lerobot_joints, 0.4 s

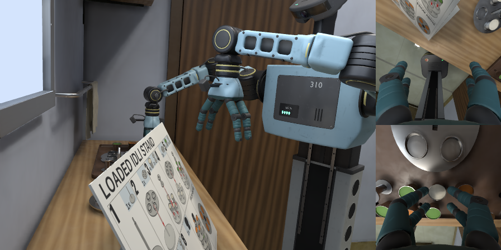R joints 62 119 -88 103 -81 65 -79, 237 -599 62, 0 1 -100, -48 -88 -1, 34, tips 18 -25 131, 19 25 131, -19 25 131, -19 -25 131. L joints 104 6 -85 87 -76 97 -8, 408 -58 246, 0 0 -100, 0 -100 0, 112, tips 19 66 131, 19 -66 131, -19 -66 131, -19 66 131. Torso joints 667. Base. Camera 1002 455 386, -67 -72 -17, -74 67 7
{"right_j1.pos": 62.2, "right_j2.pos": 118.8, "right_j3.pos": -87.6, "right_j4.pos": 103.3, "right_j5.pos": -81.3, "right_j6.pos": 65.3, "right_j7.pos": -78.7, "right_grip.pos": 30, "right_thumb_x.pos": 18.2, "right_thumb_y.pos": -25.1, "right_thumb_z.pos": 131.2, "right_index_x.pos": 18.6, "right_index_y.pos": 24.6, "right_index_z.pos": 131.2, "right_middle_x.pos": -18.6, "right_middle_y.pos": 25.1, "right_middle_z.pos": 130.9, "right_ring_x.pos": -18.6, "right_ring_y.pos": -24.6, "right_ring_z.pos": 131.3, "left_j1.pos": 104.1, "left_j2.pos": 6.3, "left_j3.pos": -85.4, "left_j4.pos": 86.8, "left_j5.pos": -76.2, "left_j6.pos": 96.7, "left_j7.pos": -8.1, "left_grip.pos": 100, "left_thumb_x.pos": 18.6, "left_thumb_y.pos": 66.1, "left_thumb_z.pos": 131.0, "left_index_x.pos": 18.6, "left_index_y.pos": -66.1, "left_index_z.pos": 131.1, "left_middle_x.pos": -18.6, "left_middle_y.pos": -66.1, "left_middle_z.pos": 131.1, "left_ring_x.pos": -18.6, "left_ring_y.pos": 66.1, "left_ring_z.pos": 131.0, "t1.pos": 667.0, "forward.pos": 0.0, "left.pos": 0.0, "turn_left.pos": 0.0}

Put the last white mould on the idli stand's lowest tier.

{"right_j1.pos": 61.1, "right_j2.pos": 116.3, "right_j3.pos": -90.7, "right_j4.pos": 102.3, "right_j5.pos": -82.2, "right_j6.pos": 61.1, "right_j7.pos": -77.8, "right_grip.pos": 21, "right_thumb_x.pos": 18.2, "right_thumb_y.pos": -20.1, "right_thumb_z.pos": 131.2, "right_index_x.pos": 18.6, "right_index_y.pos": 19.6, "right_index_z.pos": 131.2, "right_middle_x.pos": -18.6, "right_middle_y.pos": 20.1, "right_middle_z.pos": 130.9, "right_ring_x.pos": -18.6, "right_ring_y.pos": -18.6, "right_ring_z.pos": 131.3, "left_j1.pos": 104.1, "left_j2.pos": 6.3, "left_j3.pos": -85.4, "left_j4.pos": 86.8, "left_j5.pos": -76.2, "left_j6.pos": 96.7, "left_j7.pos": -8.1, "left_grip.pos": 100, "left_thumb_x.pos": 18.6, "left_thumb_y.pos": 66.1, "left_thumb_z.pos": 131.0, "left_index_x.pos": 18.6, "left_index_y.pos": -66.1, "left_index_z.pos": 131.1, "left_middle_x.pos": -18.6, "left_middle_y.pos": -66.1, "left_middle_z.pos": 131.1, "left_ring_x.pos": -18.6, "left_ring_y.pos": 66.1, "left_ring_z.pos": 131.0, "t1.pos": 667.0, "forward.pos": 0.0, "left.pos": 0.1, "turn_left.pos": 0.0}
